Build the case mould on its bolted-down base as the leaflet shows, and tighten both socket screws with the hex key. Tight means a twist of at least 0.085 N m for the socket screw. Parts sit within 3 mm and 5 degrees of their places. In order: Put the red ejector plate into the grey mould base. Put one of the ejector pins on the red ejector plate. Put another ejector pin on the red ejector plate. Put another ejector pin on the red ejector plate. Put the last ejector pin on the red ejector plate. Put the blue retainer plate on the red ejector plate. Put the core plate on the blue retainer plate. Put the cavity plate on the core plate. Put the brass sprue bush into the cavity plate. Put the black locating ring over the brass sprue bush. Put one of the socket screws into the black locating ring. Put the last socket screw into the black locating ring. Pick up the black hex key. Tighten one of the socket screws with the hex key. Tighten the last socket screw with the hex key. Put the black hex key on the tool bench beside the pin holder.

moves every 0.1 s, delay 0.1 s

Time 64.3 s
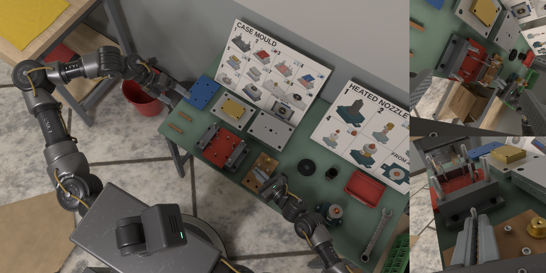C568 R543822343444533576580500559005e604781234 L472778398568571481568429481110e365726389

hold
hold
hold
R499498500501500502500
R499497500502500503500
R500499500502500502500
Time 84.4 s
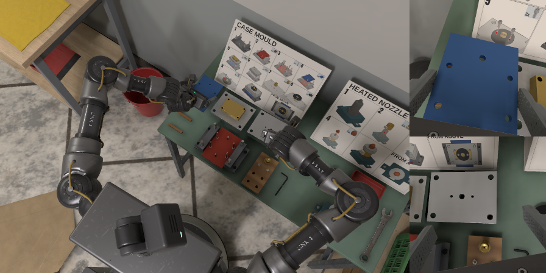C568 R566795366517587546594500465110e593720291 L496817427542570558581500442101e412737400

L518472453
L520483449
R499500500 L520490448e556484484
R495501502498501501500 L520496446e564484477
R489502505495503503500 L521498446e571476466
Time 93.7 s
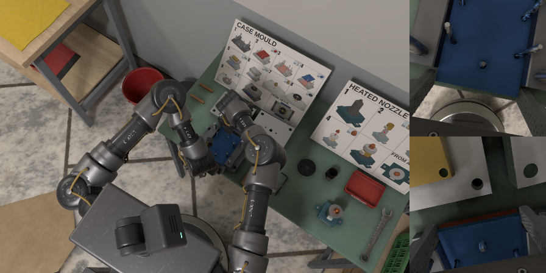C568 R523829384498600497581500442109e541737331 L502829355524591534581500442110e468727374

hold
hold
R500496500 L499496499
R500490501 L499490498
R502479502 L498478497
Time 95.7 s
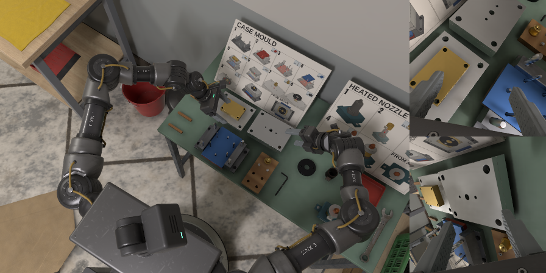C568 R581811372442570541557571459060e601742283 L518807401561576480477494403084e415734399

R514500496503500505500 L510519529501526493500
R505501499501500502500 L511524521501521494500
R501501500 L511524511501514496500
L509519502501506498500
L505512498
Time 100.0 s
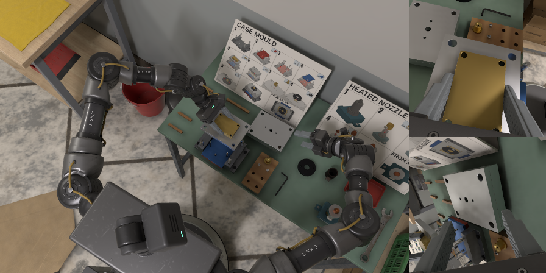C568 R587811371438564544552577463060e603746280 L516801378557571459442500418061e416731399

L492500474
L495503486
L497504494
L498502499
hold
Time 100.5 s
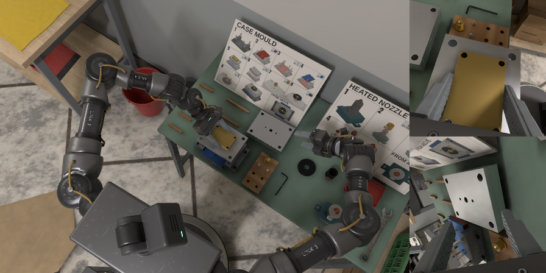C568 R587811371438564544552577463060e602746280 L514805369557571459442500419061e413733399

hold
hold
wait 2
L498494498
hold
hold
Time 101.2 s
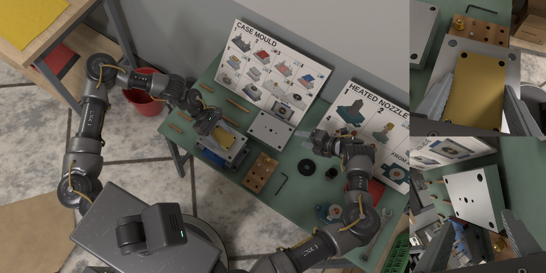C568 R587811371438564544552577463060e602746280 L513805369557571459442500419061e413733399

hold
hold
L499498499
L499500499
L499502499499499499500
L499502499
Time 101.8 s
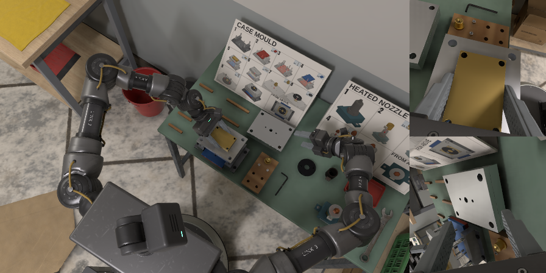C568 R587811371438564544552577463060e602746280 L514806368557571459442500419061e414734399

L498504499500500499500
R499499499 L498507499
L499511499
L499512499
L499512499
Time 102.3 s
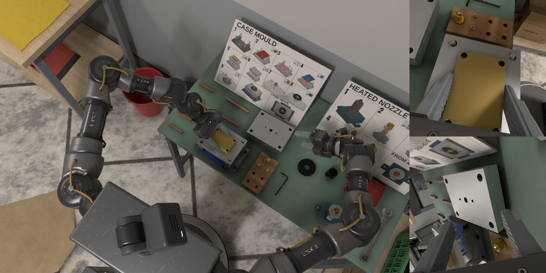C568 R587811371438564544552577463060e602746280 L514811368557571459442500419061e414737400

L498510499
L498506499
L498503499
hold
L498498500
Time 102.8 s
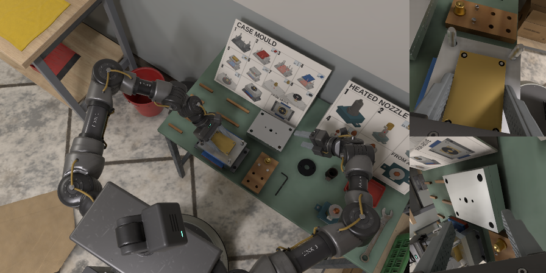C568 R586811371438564544552577463060e602746280 L514818368558570459442500419061e415742400

hold
hold
hold
R497501501501499502500 L500501499500500500513
R494503502503498504500 L499500499
R488509506504498505500 L498496500
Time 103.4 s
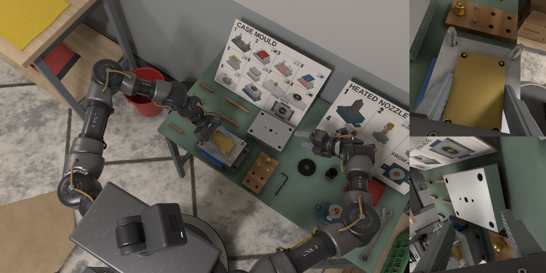C568 R586811371437564544552577463060e602746281 L514818368558570459442500419061e415742400

R486515509503498505500 L497491502500499501500
R486515509 L498484506497496502500
R490511507 L500480511493493504500
L507486514488488507500
R499501500 L514495516484485509486
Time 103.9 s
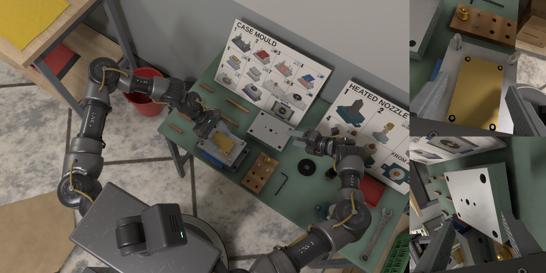C568 R580817375432558545548582468060e600753284 L513812371558570458446495416074e413739400

L518500517482483510500
L518501519481482510500
L518501519481481510500
L517502518482481510500
L518500518482482509500
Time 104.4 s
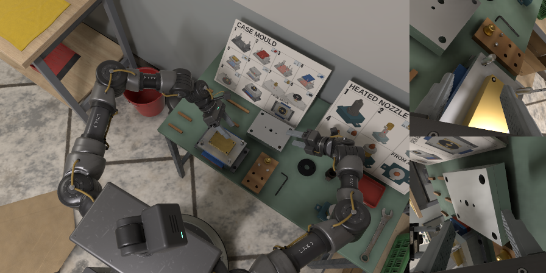C568 R580818375432558545548582468060e600753284 L522811380559566454477459411060e419744399

R500500500 L518501518482482510500
L519501519481482510500
L518501518482482510500
L518500519482481510500
L518500518482481510500
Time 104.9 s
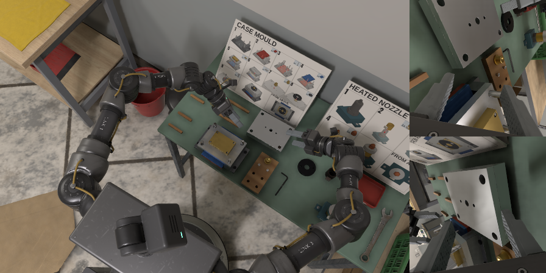C568 R580818375432558545548582468060e600753285 L531811389563562453514431429060e429750397

L518500519482482509500
L518503518482483509500
L520508511485485508500
L521513503490489506500
L517514498495494503500
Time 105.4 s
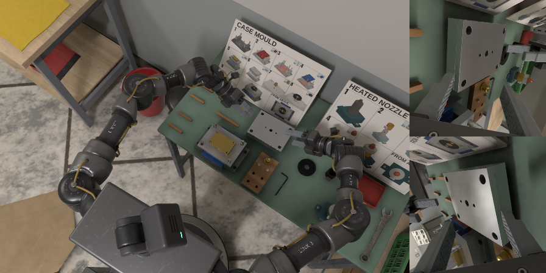C568 R580818375432558545548582468060e600753285 L539812398567558454542419460060e441755392

L511511497
L505506497
hold
L500500500
hold
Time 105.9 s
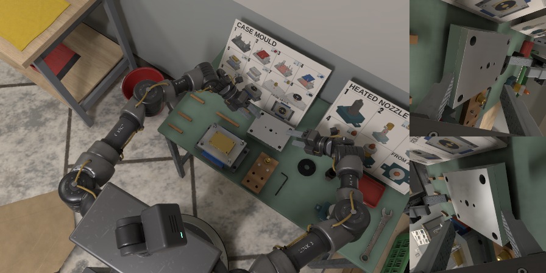C568 R580818375432558545548582468060e600753285 L546817397568557455548418469060e447759389

hold
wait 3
L500500501
hold
hold
hold
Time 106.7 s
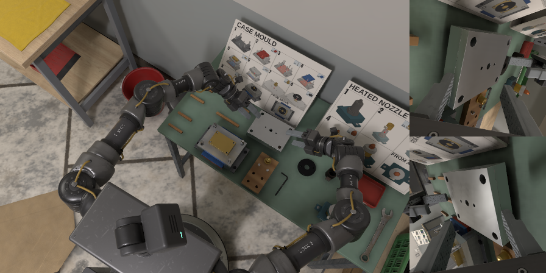C568 R580818375432558545548582468060e600753285 L546817397568557455548418468060e448759389

R498504501 L501504499
R497509502 L502510498
R495517503 L505517497
R494521504 L507520496
R494519503 L507518495
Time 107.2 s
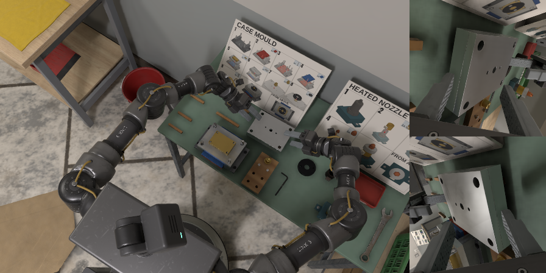C568 R578822376432558545548582468060e599756286 L547822396568558455548418468060e450761387

R495512503 L504513497
R495508502 L503508498
R496505502 L503505498
R497502502 L504503497
R496501503 L504501497
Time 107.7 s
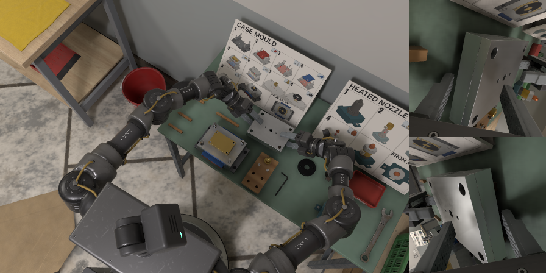C568 R576828377432558545548582468060e596760288 L550828395568557455548418468060e454765384

R496500503 L504500497
R496499502 L504499497
R498497501 L502497499
R498493501 L502493499
R498488501501500501500 L501488499
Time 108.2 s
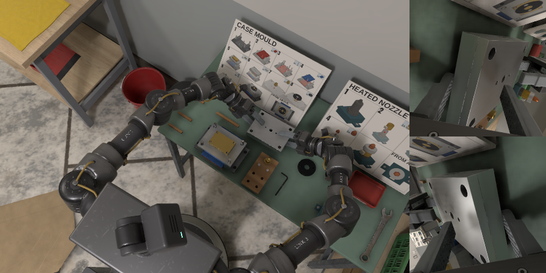C568 R575828378432558545548581467061e596760289 L551828394568558455549419468061e456765383

R498481501 L501481498
R497471500 L500472498
R497463500 L500463498
R497458500 L500458498
R495458500 L499457498
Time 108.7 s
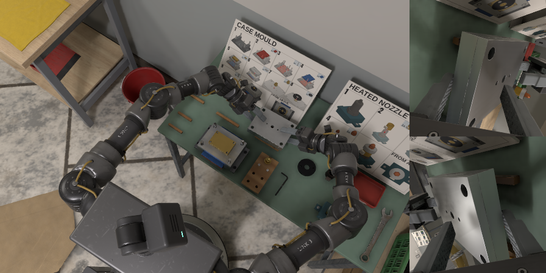C568 R575817378432558545548582467061e599755286 L551817394568558455549419468061e452759386

R488458498 L491459495
R478463494 L481463492
R466474490501500500500 L470473488500501498500
R458484487 L462484486
R455492486501500501500 L459493485499502499500e452503514
